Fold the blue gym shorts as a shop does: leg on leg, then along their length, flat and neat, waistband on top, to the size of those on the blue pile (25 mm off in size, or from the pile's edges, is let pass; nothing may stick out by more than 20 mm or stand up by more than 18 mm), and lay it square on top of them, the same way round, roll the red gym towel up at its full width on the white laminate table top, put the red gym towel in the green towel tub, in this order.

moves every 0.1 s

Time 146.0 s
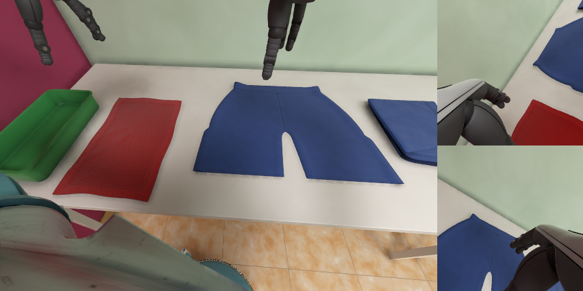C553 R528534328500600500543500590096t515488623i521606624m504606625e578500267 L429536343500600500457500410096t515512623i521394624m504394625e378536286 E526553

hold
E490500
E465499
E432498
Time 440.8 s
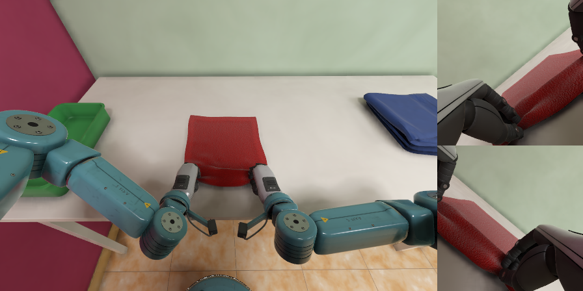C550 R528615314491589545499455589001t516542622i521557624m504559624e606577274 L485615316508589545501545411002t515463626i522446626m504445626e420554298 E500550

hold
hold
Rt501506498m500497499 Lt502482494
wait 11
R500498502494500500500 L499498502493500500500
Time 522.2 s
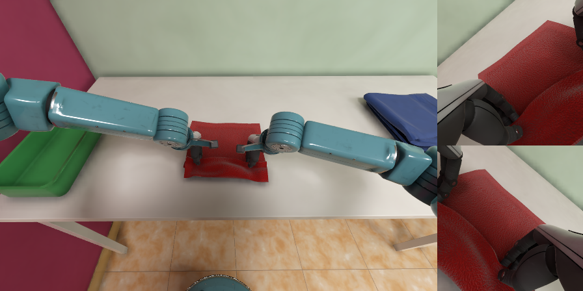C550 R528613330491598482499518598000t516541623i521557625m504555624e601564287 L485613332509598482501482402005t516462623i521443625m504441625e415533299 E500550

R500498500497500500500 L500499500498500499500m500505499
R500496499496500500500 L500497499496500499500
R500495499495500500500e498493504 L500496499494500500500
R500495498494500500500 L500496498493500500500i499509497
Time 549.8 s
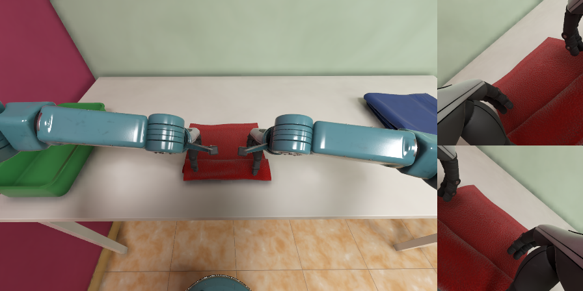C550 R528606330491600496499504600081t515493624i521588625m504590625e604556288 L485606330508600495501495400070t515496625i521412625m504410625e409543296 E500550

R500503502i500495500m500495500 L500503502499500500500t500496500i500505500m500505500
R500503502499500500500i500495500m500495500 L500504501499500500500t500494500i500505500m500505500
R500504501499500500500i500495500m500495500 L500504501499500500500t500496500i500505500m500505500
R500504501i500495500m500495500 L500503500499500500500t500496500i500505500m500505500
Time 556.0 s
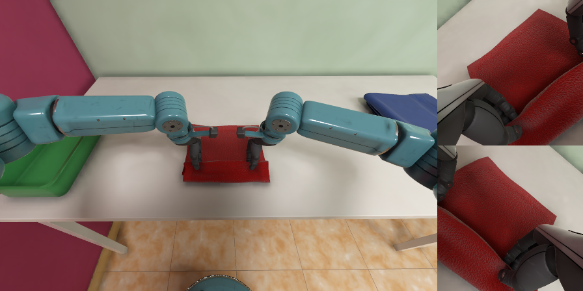C550 R528610325491590457499543590002t516541623i521558625m504558625e599556291 L485610325509590458501458409005t515461623i521443624m504441625e412544297 E500550

R500496494488500499500e494494505 L500496493488500500500
R500497492488500500500 L500497492487500500500
R500498491488500500500 L501498491488500500500t501489496i499508497m500504498
R500499491488500500500 L500500490488500500500
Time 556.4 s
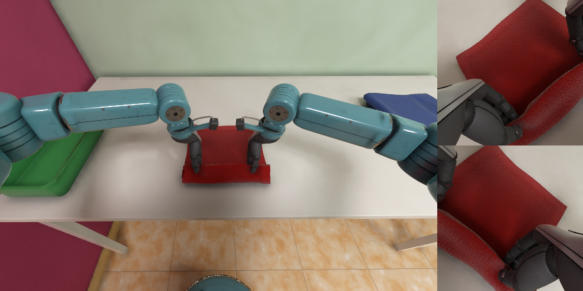C550 R528609321492581442499558581002t516541623i521558625m504558625e597555293 L485609321509581442501442419004t515462623i521443624m504441624e414544298 E500550

R500500491489500500500 L500500491490500500500
R500501491491500500500i499492497 L500500491491500500500m500504499
R501501491492500500500 L500501491492500500500
R500501491492500500500 L500502490492500500500
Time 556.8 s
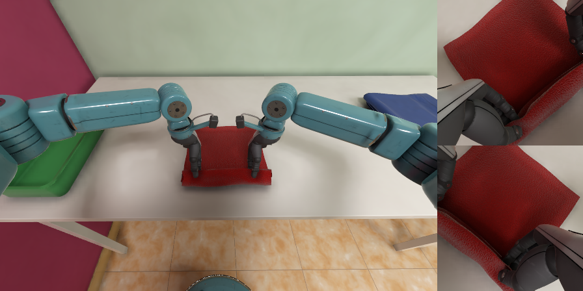C550 R528609317492573432499568573002t516540623i521557624m504558624e595556294 L485609317509573432501432427004t515462623i520443624m504442625e416546298 E500550

R500502491493500500500 L500502491493500500500
R500503492494500500500 L500502493494500500500
R500502494496500500500 L500502494495500500500
R500501496497500500500 L500502496497500500500
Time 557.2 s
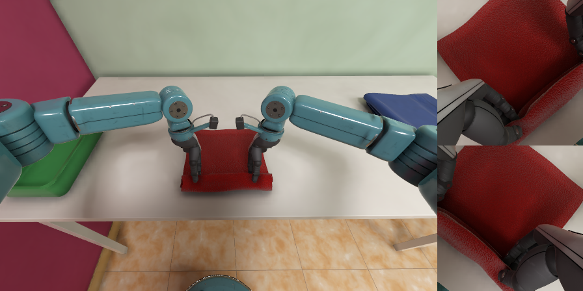C550 R528609314492567426499574567002t516540623i521557624m504557624e594557293 L485609314509567426500426433004t515462623i520443624m504442625e416548298 E500550

hold
hold
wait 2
R500501502501500500500 L499501502
R500502504502500499500 L499502504502500500500
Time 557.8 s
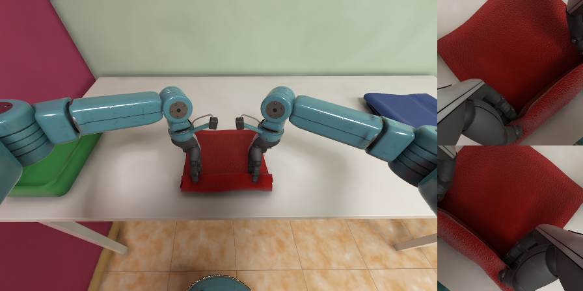C550 R528610314492567426499574567002t516540623i521557624m504557624e594557293 L485610314509567426501426433004t515462623i520443624m504442625e416548298 E500550

R500503505503500499500 L499502505503500500500
R500503505503500500500 L500502505503500500500
R501503504504500500500 L500503505504500500500
R501504504505500500500 L500503504505500500500
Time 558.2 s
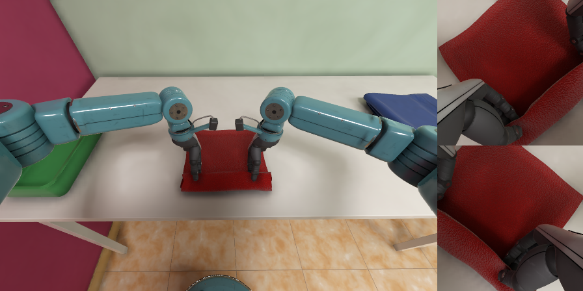C550 R528611316492571430500570571002t516540623i521557624m504557624e594558293 L485611316509571430500430429004t515462623i520443624m504442625e416548298 E500550

R500504503505500500500 L499504503505500500500e498496500
R500504503505500500500 L500504502505500500500
hold
L500501501
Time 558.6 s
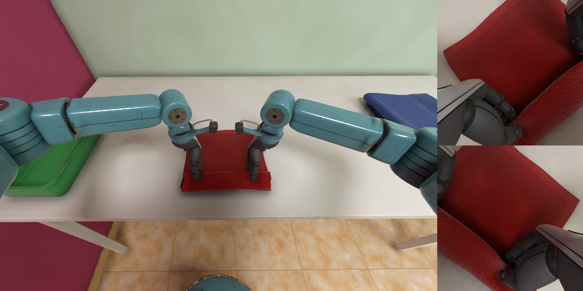C550 R528613317492575434500566575002t516540623i521557624m504557624e595558293 L485612317509575434500434425004t515462623i520443624m504442625e415547298 E500550

R500500500
hold
R500500500501500500500 L500501499501500500500
R500500501503500500500 L500501500503500500500
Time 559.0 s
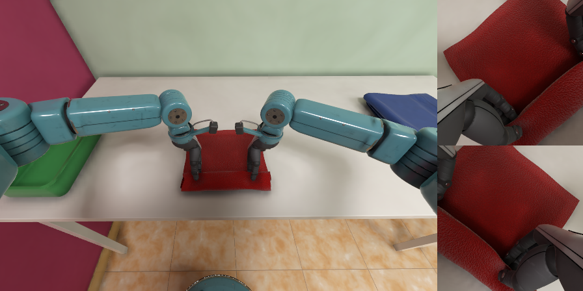C550 R528613317492576435500565576002t516540623i521557624m504557624e595558293 L485613317509575435500435424004t515462623i520443624m504442625e415547298 E500550

R500500502504500500500 L500501502504500501500
R500500503505500501500 L500500503505500501500
R500500503506500501500 L500500503506500500500
R500500503510500500500t500506498i500495498m500498499 L499500503510500500500t501493498i500505499m500502499
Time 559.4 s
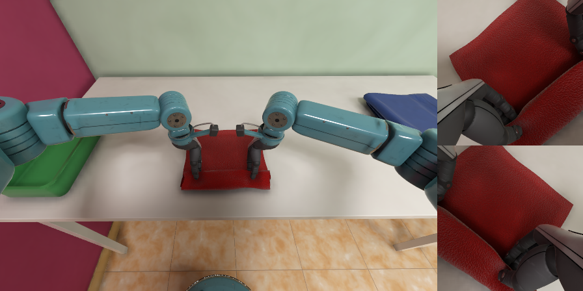C550 R528613319492581441499559581002t516540623i521558624m504558625e597558292 L485613319509581442501441419004t515461623i520443624m504442625e415546298 E500550

R500499503514500499500t500498500i500499500m500501500 L499499502514500500500t500501500i501499500m500499500
R500499502516500500500t499493502i500503501m500503501e511497495 L500499502516500500500t500506501i501496500m500497500
R500499502516500500500t499492502i500503501m500503501 L500499503516500500500t500506501i500496500
R500499503516500500500t499493501i500503500m500503500 L500498503516500500500t500506502i500497501
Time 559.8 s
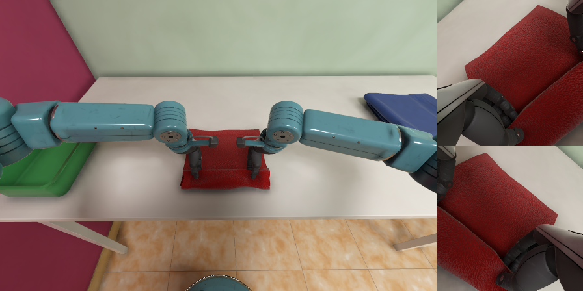C550 R528612321492592462499538592012t515533625i521561626m504561626e601557290 L485613321509592462501461408013t515467624i521439625m504439625e411545296 E500550

R500498502515500500500t499494500i500502500 L500498502515500500500t500504501i500498501m500498500
R500499501512500500500t500498500 L500499501513500500500t500501500m500499500
R500500502510500500500t500499500i500502500m500502500 L500500502510500500500t500501500i500498500m500498501
R500500502508500500500i500502500 L500500502508500500500t500501500m500498500
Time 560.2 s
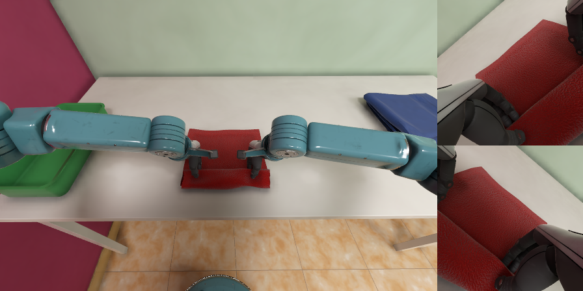C550 R528612322492597478499522598018t515530625i521563625m504563625e603558288 L485612322509597478501478402018t515469624i521437626m504437625e410545296 E500550

R500500502508500500500t500499500i500503500m500503500 L500500502507500500500t500502500i500498500m500497500e500498500
R500500502508500500500t500498500 L500500501507500500500t500502500i500498500
R500499501508500500500i500502500m500502500 L501499502508501500500t500502500m500498500
R500499500507500500500t501497499i500502500m500502500 L500500501508500500500t500502500i500498500m500498500
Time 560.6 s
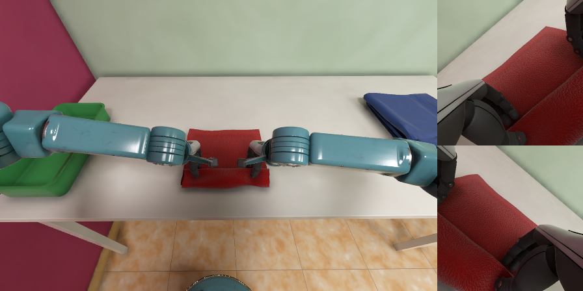C550 R528612323492599490499510599023t515527625i521566625m504566625e604559287 L485612323509599489500489401023t515472624i521435626m504434625e409545295 E500550

R500499500507500500500i500502500m500502500 L500499500508500500500t500502500i500498500
R500498499506500500500t501498499 L500497499506500500500t500502500
R500495499505500501500t500498500i500501500 L500495499504500500500m500499500
R500492498504500501500t500499500 L500492498504500500500
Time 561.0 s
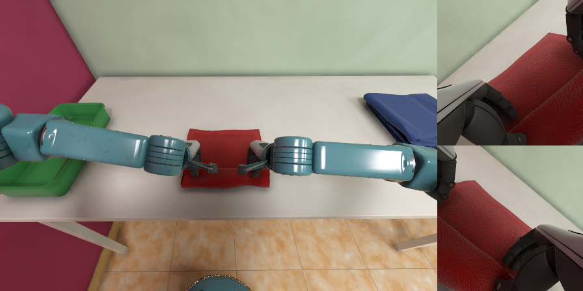C550 R528611323491600498499502600028t515525624i521567625m504567625e605560286 L485611323509600498501498400026t515474624i521433626m504433625e409546295 E500550

R500489498504500500500t500500501i500501500m500501500 L500489497504500500500i500499500
R500488497504500500500e501494502 L500489497504500500500
R500490497504500500500i500501500m500501500 L500490497504500501500t500501500i500499500m500499500
R500492495504500500500m500501500 L501491495504500501500
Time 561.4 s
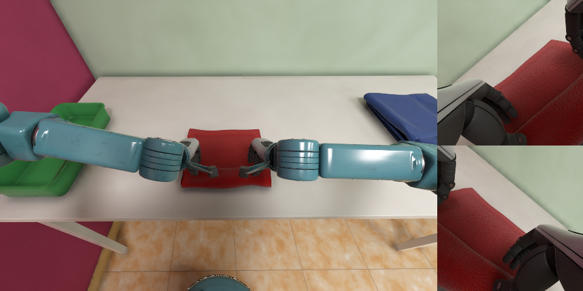C550 R528606322491600504499496600028t515525625i521568625m504568625e606558286 L485606322508600504501504400028t515474624i521432626m504432625e409545295 E500550

R500493492505500500500t500499500i500501500m500501500 L501492492505500500500t500502500i500499500m500498500
R500494489506500499500i500501500m500501500 L500494489506500500500i500499500e502498501
R500495488505500499500 L500496488506500500500
R500497492503500500500 L500498492
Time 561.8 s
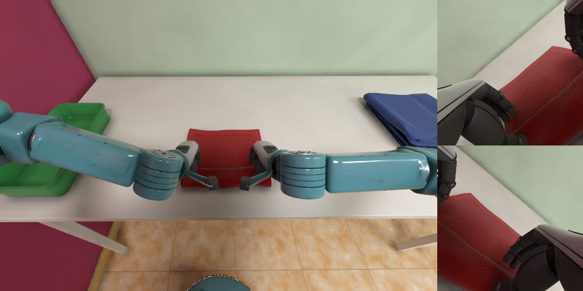C550 R528603318491599512499488599030t515524625i521569625m504569625e606559286 L485604318508599512501512401030t515476624i521431626m504430625e410544296 E500550

R500500497
hold
L500500500
R500500499t500498500i500502500m500502500 L500500499t500502500i500498500m500498500
R500500497502500500500 L500500496502500500500
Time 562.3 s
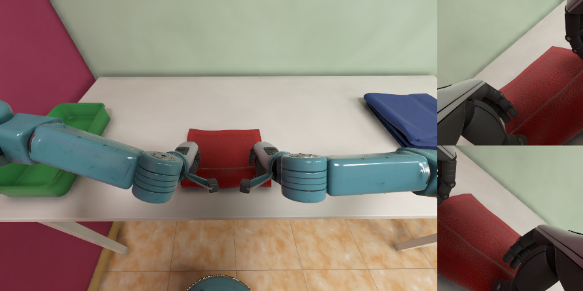C550 R528604317491599512499488599031t515524625i521570625m504570625e606559285 L485604317508599512501512401031t515476624i521430626m504430625e410545296 E500550

R500500494503500500500i500502500m500502500 L500501492503500500500i500498500
R500501492504500500500t500497500i500503500m500503500 L500501490504500500500t501503500i500497500m500497500
R500502493504500500500t500498500i500502500m500502500 L500501490504500500500m500498500
R500502493504500500500t500495500i500504500m500504500 L500502491504500500500t500505500i500496500m500496500
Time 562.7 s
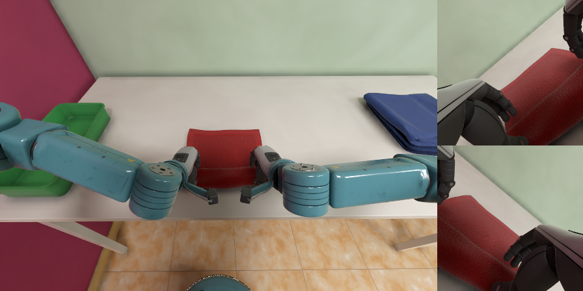C550 R528604315491598517499483598037t515521625i521573625m504573625e606561285 L485604314508598517501517402037t515479624i521427626m504427625e411547296 E500550

R499502494504500500500t500498500i500502500m500502500 L501502492504500500500t500502500i500498500m500499500
R500503496504500500500t500495500i500505500m500505500 L500502494504500500500t500505500i500495500m500495500
R500503497504500500500 L500503496504500500500
R500504498505500500500 L500504497505500500500
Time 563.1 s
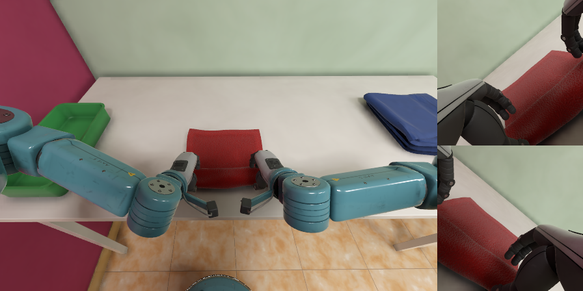C550 R528605313491597523499477597046t515516625i521578625m504578625e606563284 L485605312508597523501523403047t515484624i521422626m504422625e412549296 E500550

R500505498506500500500 L500505498506500500500e506504502
R500505499506500500500t500499500 L500505499506500500500t500501500
R500506499506500500500e499504499 L500505499506500500500
R500507499506500500500 L500507499506500500500
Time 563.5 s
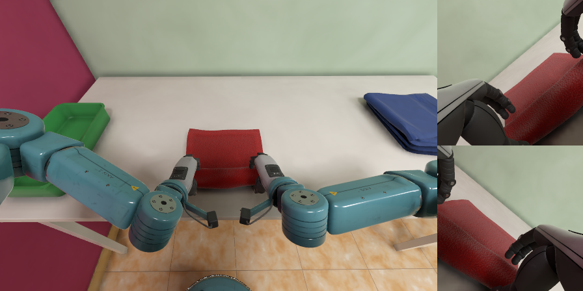C550 R528607313491595531499468595049t515515625i521579625m504579625e605566283 L485607311508595531501532405049t515485624i521421626m504421625e415552296 E500550

R500507499506500500500t500499500i500501500m500501500 L500507499506500500500t500501500i500499500
R500508499506500500500 L500508499506500500500
R500508499506500500500 L500509499506500500500
R500509499506500500500 L500509499506500500500
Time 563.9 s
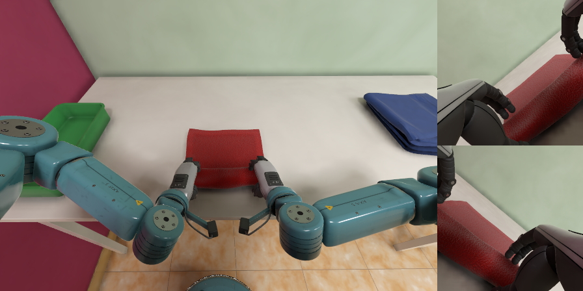C550 R528610313491591540499460592050t515514625i521579625m504580625e605569281 L485610311508591540501540408050t515486624i521421626m504421625e417556296 E500550

R500509499505500500500 L500509499505500500500
R500506499503500500500 L500506499503500500500
hold
hold
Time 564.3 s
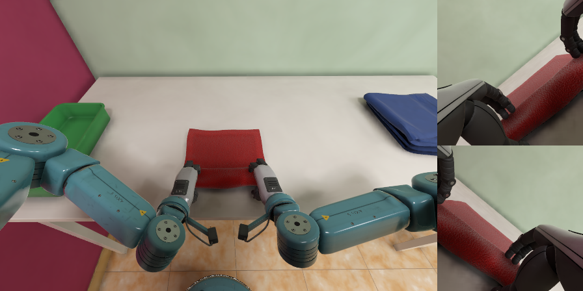C550 R528612313491589544499455590050t515514625i521579625m504580625e604571280 L485612311508589544501544410050t515486624i521421626m504421625e418559296 E500550

hold
hold
R500502501498500500500t500503500i500499500m500499500 L500501502498500500500t500497500i500502500m500501500
R500503502495500500500t501507500i500496500m500498500 L500502503495500500500t500493499i500505499m500502499
R500503502493500500500t500501500i500499500m500499500 L500503503493500500500t500499500i500501500m500501500
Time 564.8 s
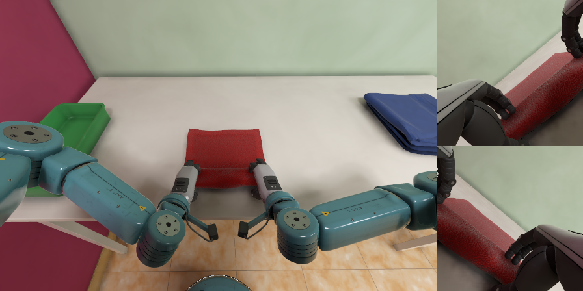C550 R528613313491591540499460592045t515518625i521577625m504578625e605571280 L485613311508591540501540408044t515482624i521424625m504422625e417558296 E500550

R500503503493500500500t500505499i500496499m500497499 L500503503493500500500t500495500i500503500m500503500
R500503503494500500500t500509498i500493499m500495499 L500503503494500500500t500499500m500502500e497493501
R500503503495500500500 L500502503495500500500t500496500i500505500m500505500
R500502502498500500500t501511498i500492499m500495500 L500502503498500500500t500501500i500501500m500502500
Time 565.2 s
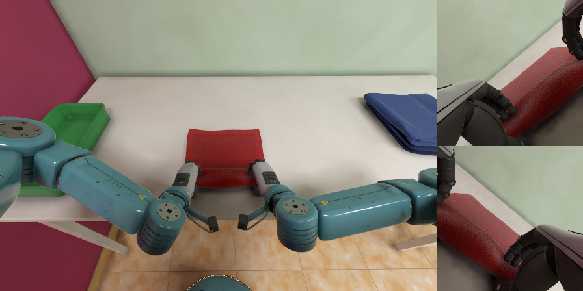C550 R528615314491594532499468595031t515526623i521571625m504574624e605569281 L485614312508594533501533405038t515479624i521427625m504426625e415555296 E500550

R500501502502500500500t501511498i499492499m500495500 L500502502502500500500t500497500i500503500
R500501501504500500500t501509498i499493499m500495499e499500500 L500502501504500500500t500491499i500506499m500502500
R500501501505500500500t500507499i500494499m500495499e499500501 L500502501505500500500
R500501502505500500500t500505499i500495499m500495499 L500502502505500500500t501488497i499509498m500505499
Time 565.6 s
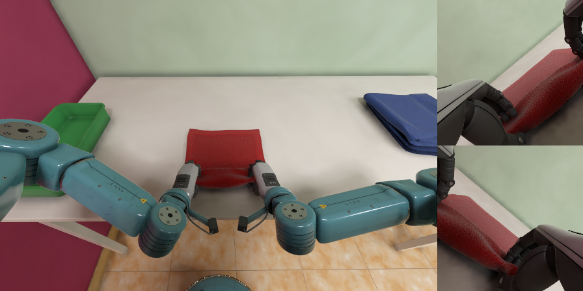C550 R528615315491592538499462592015t516536621i521564624m504568624e605569281 L485615313509592538501538407027t515472623i521432625m504428625e416556296 E500550

R500501502505500500500t500505499i500495499m500496500 L500502502505500500500t501488497i499509498m500506499
R500501502504500500500t500505499i500495499m500496500 L500501502505500500500
R500501502504500500500t500505499i500495499 L500501502504500500500t500493499i500505499m500504499
R500501502505500500500t500506499i500495499m500497500 L500502502504500500500t500495499i500504499m500504499
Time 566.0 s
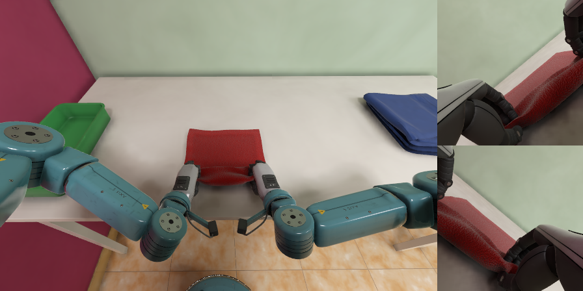C550 R528615316491590544499456590011t517538621i521562624m504565624e604571281 L485615314508589544501544410012t516463621i520438623m504433624e417558296 E500550

R500501502505500500500i500494499m500497500 L500502502504500500500t500495499i500505499m500504499
R500501502504500500500t500506499i500493499m500496500 L500501502505500500500m500504500
R500502503504500500500t500506498m500496499 L500501502504500500500t500495499i500505499m500504500
Rt500507498i499492498 L500501502503500500500t500495499i500506499e499506498
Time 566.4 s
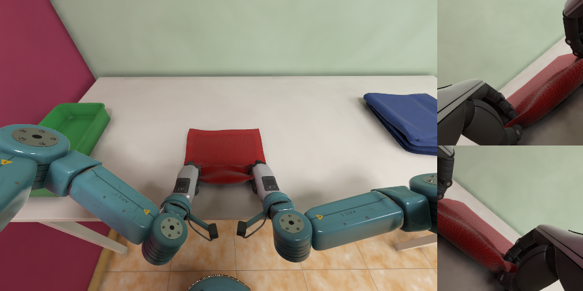C550 R528615317491587549499450587009t517538622i521562625m504563625e604572280 L485615315509587549500550413009t516461621i521439624m504435624e418560296 E500550

Rt500508498i499492498m501496499 Lt500494499m500504499
Li500507498
Ri500491498 Lt500493498m500504499
Rt500509497i500491497m500496498 Li500508498m500504499
Rm500495498
Ri500491497 Lt500493498m500504499
hold
Rm500496499 Lt500492498m500505499
hold
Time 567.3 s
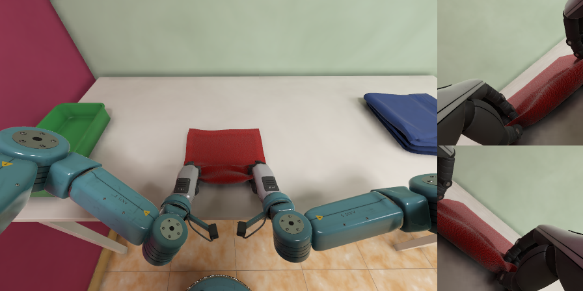C550 R528615317491586550499450587008t517538622i522561625m504561625e604572280 L485614315509586550501550414007t517461622i521440625m504438625e418561295 E500550

L499502501499500500500i499508497
R501499501498500500500 L499501501497500500500t500491497i499509497m501505498
R501498501495500500500 L499499501494500500500
R501496502492500500500i499491497 L499498502491499501500
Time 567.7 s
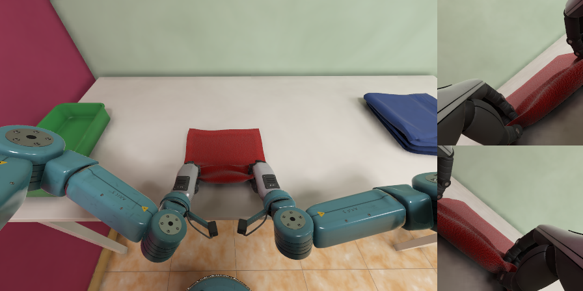C550 R528614317491589545499454589008t517538623i522561625m504561625e604571280 L485614315509589545501546411006t516461623i520440625m504438625e417560295 E500550

R500494503489500500500 L499497503488499501500
R500493503486500500500t500510497 L499495504486500500500
R500493503485500500500e503482508 L499494504484500500500e489481501
R500492504484500500500 L500493505483500500500e491480501
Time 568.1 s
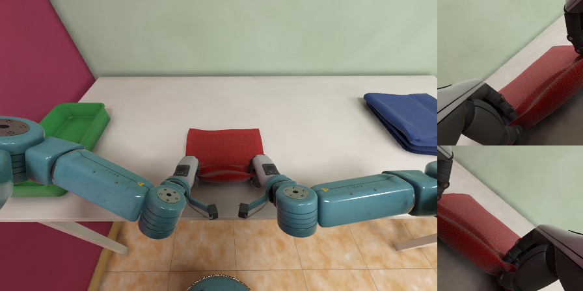C550 R528612317491596527499473596007t517538623i521560625m504560624e606566282 L485612316508596526501526403006t516461623i520442624m505439624e413554295 E500550

R501493505484500500500t500511496i499491497m500496498 L500493505483500500500e492483500
R500494505483500500500m500496499 L500494505484500500500m500504499e492484500
R500494505483500500500 L500495505484500500500e494484501
R500495506483500500500 L500496506483500500500t501489496i500508498
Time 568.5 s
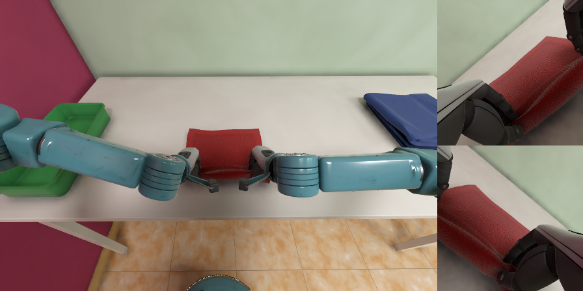C550 R528609318491600503499497600007t516538623i520560625m504559624e606559286 L485610317508600502501502400005t516462623i520442624m505441624e410547295 E500550

R500497506483500500500i500491497 L499497507483500500500
R500497507484500500500 L500497507484500499500
R500498507484500500500 L500498507484500499500i500508497m500504499
R500499508485500500500 L500498507485500500500
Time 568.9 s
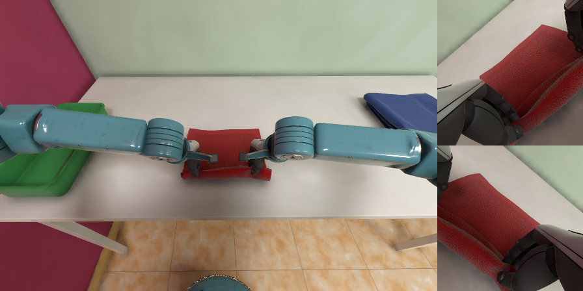C550 R528608321492597479500521598007t516537623i521559625m504559624e604555288 L485609320509597478501478402005t516462623i521444624m504441624e409543295 E500550

R500499507487500500500 L500499507487500500500
R500499505490500500500 L500500506490500500500t500488496
R500500503493500500500 L500500504493500500500
R500500502 L500500502
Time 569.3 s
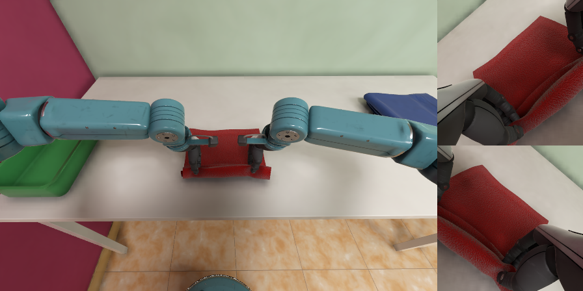C550 R528608322492594466499534594006t516537623i521559624m504558624e602554290 L485608321509593466501465406005t516463623i521444624m504442624e410542296 E500550

Lt501487496
hold
hold
R500501502498500500500 L500500501498500500500i499508497
R500501503496500500500 L500500503496500500500
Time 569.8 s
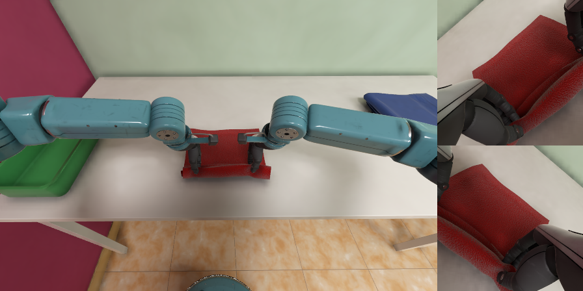C550 R528608323491593464499536593006t516537623i521559624m504558624e602554291 L485608321509593464501464407005t516462624i521444624m504442624e410542296 E500550

R500501506494500500500 L500500506494500500500t501487495e504497502
R500501507491500500500 L500500508492500500500e506497503
R500501509489500500500 L500501510490500500500e508499503
R500501510489500500500 L500501510489500499500t501487495
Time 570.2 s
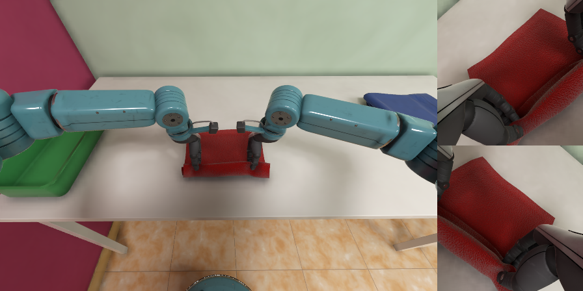C550 R528609325492587452499548588006t516537623i521559624m504558624e598553293 L485609325509587452501452412005t516462624i521444624m504442624e413542298 E500550

R500501510489500500500 L500501510488500499500m500504499
R499502510489500500500 L501502509489500500500
R499503510489500500500 L501503510490500500500
R500505510490500500500 L500505510490500500500
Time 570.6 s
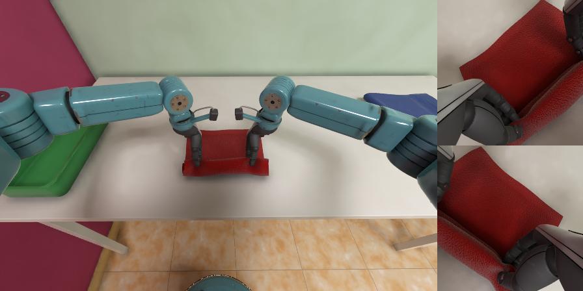C550 R528609329491578439499562579006t516537623i521559624m504558624e592554296 L485609328509579439501439421004t516462624i521444624m504442624e418544299 E500550

R500506509492500500500 L499506509491500500500
R501506508493500500500 L499506508493500500500
R500505507 L500505507
R500504506500500500500 L500504506
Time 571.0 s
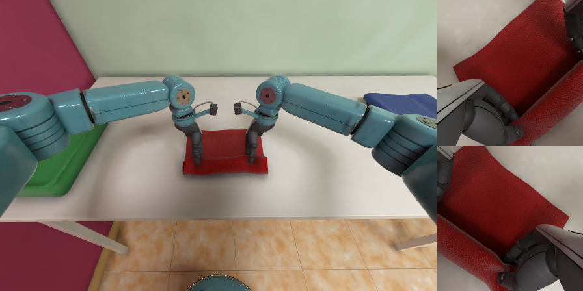C550 R528611332491573432499568574006t516537623i521559624m504558624e587555298 L485611331509573432500432427004t516463624i521444624m504443624e423546300 E500550

R500503504 L500503504501500500500t501486495
R500503502 L500503503
R500502501
hold
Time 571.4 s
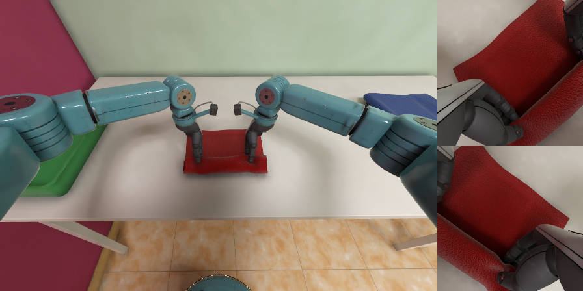C550 R528612333492574433499567574006t516537623i521559624m504558624e586555298 L485612332510573433500433426004t516462624i521444624m504443624e424547301 E500550

hold
R500500501502500500500 L500500501502500500500
R501500502503500500500 L500500502504500501500
R501500503504500500500 L499500503504500501500
